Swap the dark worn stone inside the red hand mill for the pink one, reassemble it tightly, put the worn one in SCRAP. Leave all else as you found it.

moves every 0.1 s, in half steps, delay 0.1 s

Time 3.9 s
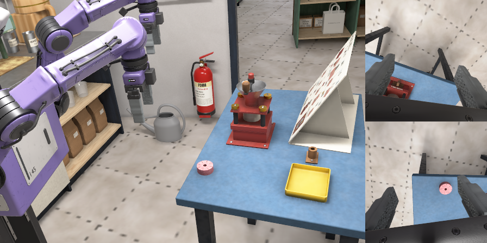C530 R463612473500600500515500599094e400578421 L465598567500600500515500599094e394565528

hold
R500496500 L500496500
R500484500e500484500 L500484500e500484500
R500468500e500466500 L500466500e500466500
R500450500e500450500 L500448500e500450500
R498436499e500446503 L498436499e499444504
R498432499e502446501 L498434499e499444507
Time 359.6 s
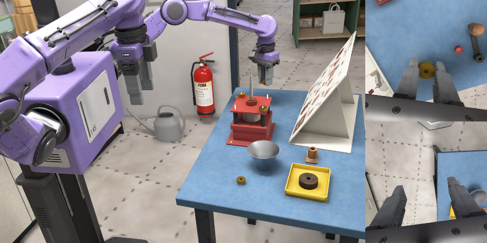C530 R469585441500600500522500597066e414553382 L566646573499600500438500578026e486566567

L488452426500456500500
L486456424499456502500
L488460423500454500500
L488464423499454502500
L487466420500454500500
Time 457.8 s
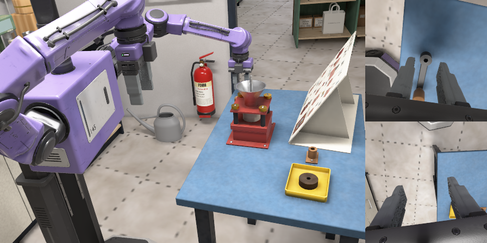C530 R469585441500600500522500597066e414553382 L547663602500600500594500465036e466586611

L499552502
L500550500
L500534500
L500516500
hold
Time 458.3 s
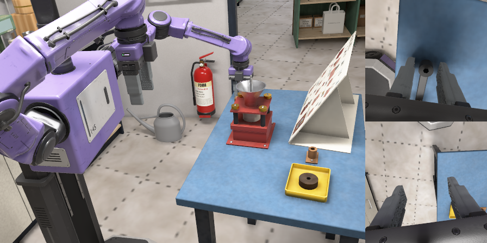C530 R469585441500600500522500597066e414553382 L546672602500600500594500465036e468588610

hold
L498500499500500500464
hold
hold
hold
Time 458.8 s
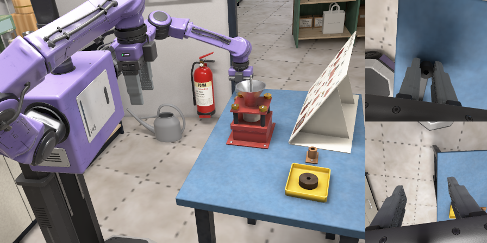C530 R469585441500600500522500597066e414553382 L546673602500600500594500465021e468588610

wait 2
L500478500
L501454498
L500420484
L500400466
L499390443
L499390428e498460487
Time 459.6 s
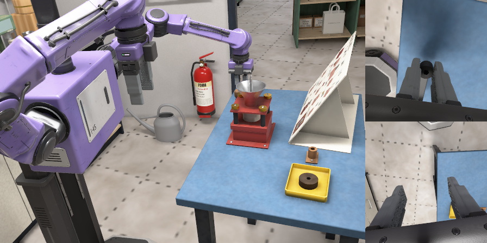C530 R469585441500600500522500597066e414553382 L547662600500600500594500465021e466585611

L499396416
L498400411
L498404405
L498408402
L497412400
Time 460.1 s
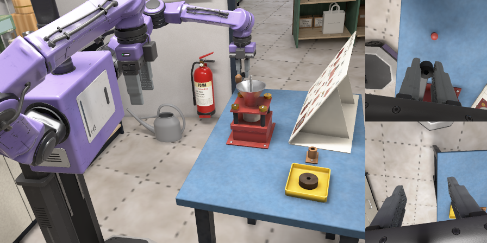C530 R469585441500600500522500597066e414553382 L546639582500600501594500465021e466575606

L497414397e518450452
L498416395
L497420394
L497424391
L498428387
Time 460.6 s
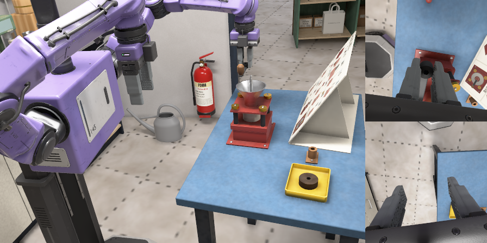C530 R469585441500600500522500597066e414553382 L546621560500600501594500465021e470563595

L498436384
L498446384500502500500
L497470394e521482433
L498496411
L499528443
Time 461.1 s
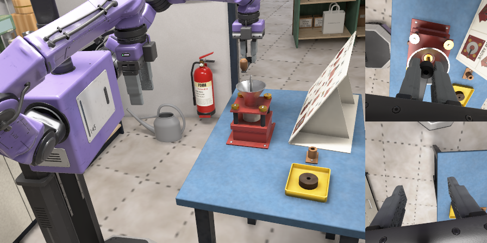C530 R469585441500600500522500597066e414553382 L545607535500600501593500464021e474554579

L500542473
L499538492
hold
hold
hold
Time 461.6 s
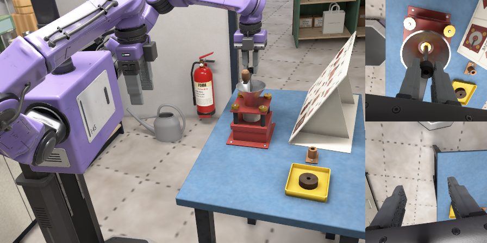C530 R469585441500600500522500597066e414553382 L545614528500600501593500464021e476556575

L499500502
L496502505
L493504508500498500500
L493506508
L495508506
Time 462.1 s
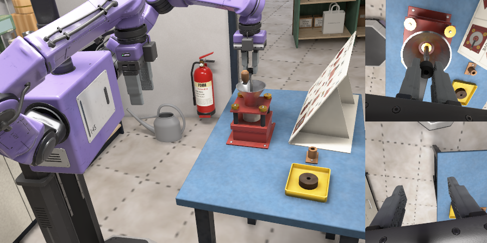C530 R469585441500600500522500597066e414553382 L545614528500600501593500464021e476556576

L499510502
L500512500
L501514498
L500500500
hold
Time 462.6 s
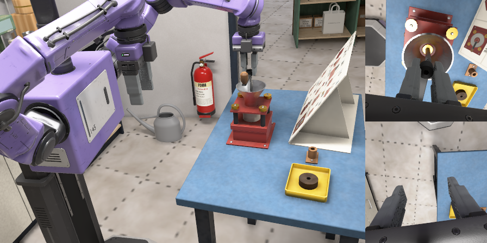C530 R469585441500600500522500597066e414553382 L544615529501600501594500465021e476556577

hold
hold
hold
hold
hold
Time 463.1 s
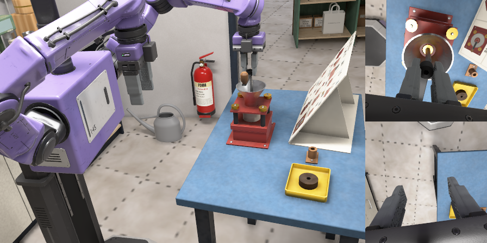C530 R469585441500600500522500597066e414553382 L544615529500600501594500465021e476556577

L503502500
hold
L502502501
L499502502
L497502503
hold
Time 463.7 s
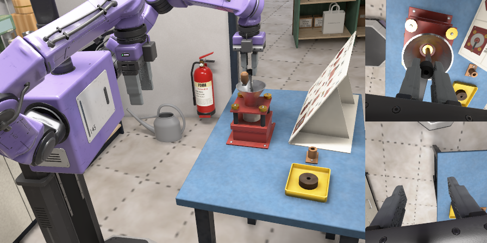C530 R469585441500600500522500597066e414553382 L544615529500600501594500465021e476556577

L497502500
hold
L497502497
hold
L500502497
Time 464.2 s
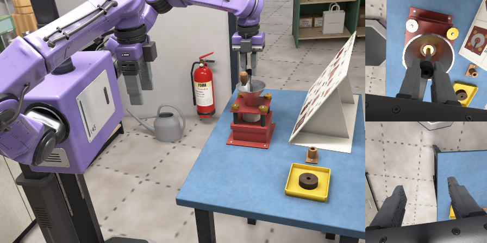C530 R469585441500600500522500597066e414553382 L544615529500600501594500465021e476556577

hold
L503502497
hold
L503502500
hold
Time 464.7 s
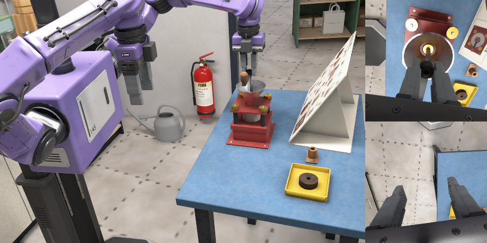C530 R469585441500600500522500597066e414553382 L544615528500600501594500465021e476556577

L503504503
L500504503
hold
L499502502
hold
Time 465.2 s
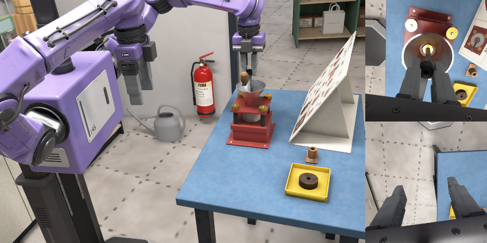C530 R469585441500600500522500597066e414553382 L544615529500600501594500465021e476556577

hold
L501504498
L503506497
L504510495
L503514497
L502500501
L502500501
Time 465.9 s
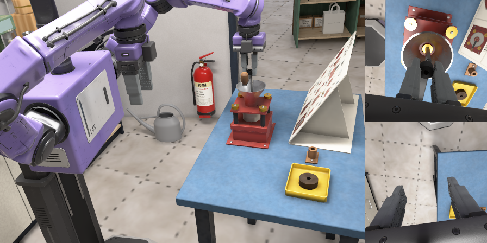C530 R469585441500600500522500597066e414553382 L544615528501600501594500465021e476556576

hold
hold
hold
hold
L500496500
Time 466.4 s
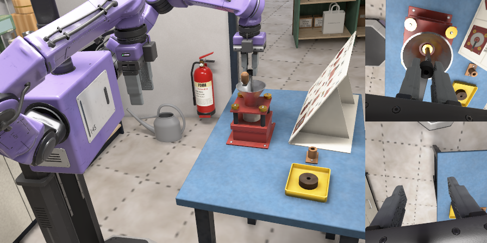C530 R469585441500600500522500597066e414553382 L545615528500600501594500465021e476556576

L500492500
hold
hold
hold
L500498500
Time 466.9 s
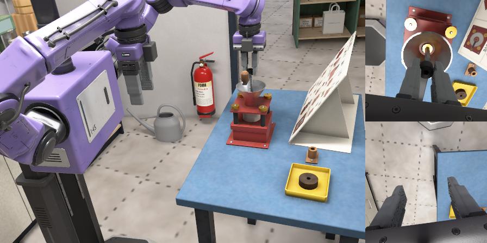C530 R469585441500600500522500597066e414553382 L545614528500600501594500465021e476555576

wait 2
L499502502497500500500
L496504505
L496508505
L497510503
L500512500
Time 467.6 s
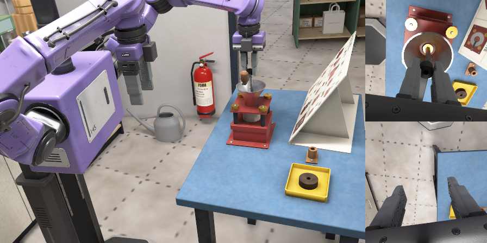C530 R469585441500600500522500597066e414553382 L544615529500600500594500465021e476556577

L501514498
L500500500
hold
hold
hold
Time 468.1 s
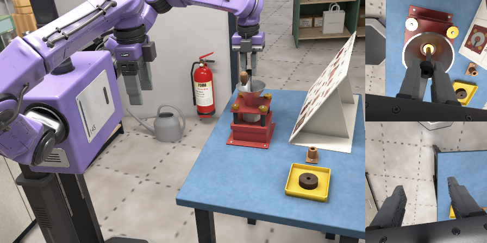C530 R469585441500600500522500597066e414553382 L544615528500600500594500465021e476556577

hold
hold
L503500500
L504502501
hold
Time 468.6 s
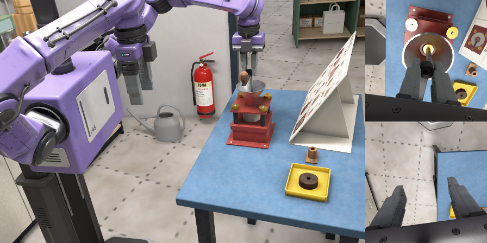C530 R469585441500600500522500597066e414553382 L544615529500600500594500465021e476556577

L500502503
L499502504
hold
L497502503
L497502500
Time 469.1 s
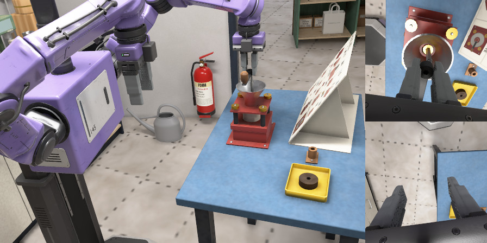C530 R469585441500600500522500597066e414553382 L544615529500600500594500465021e476556577

L496502499
L497502497
L498502496
hold
L501502496
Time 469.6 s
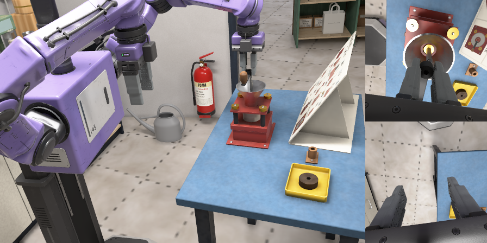C530 R469585441500600500522500597066e414553382 L544615529500600500594500465021e475555577

L503502497
L504502498
L506502500
hold
L503502503
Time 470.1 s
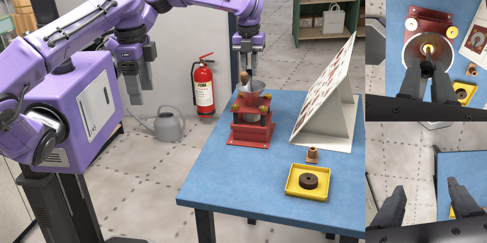C530 R469585441500600500522500597066e414553382 L544615528500600500594500465021e476555577

L500502503
L497502503
hold
hold
hold
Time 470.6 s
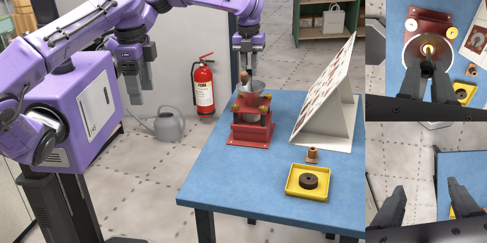C530 R469585441500600500522500597066e414553382 L544615529500600500594500465021e475555577

hold
L503506497
L504508495
L504512495
L502500501
L502500501
hold
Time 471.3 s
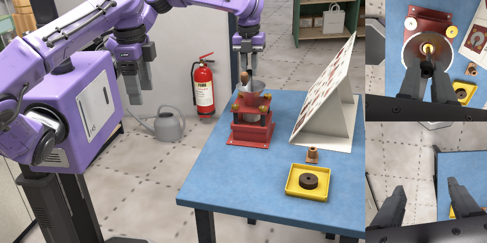C530 R469585441500600500522500597066e414553382 L544615528500600500594500465021e476556576

hold
hold
hold
L505502497
L507502498
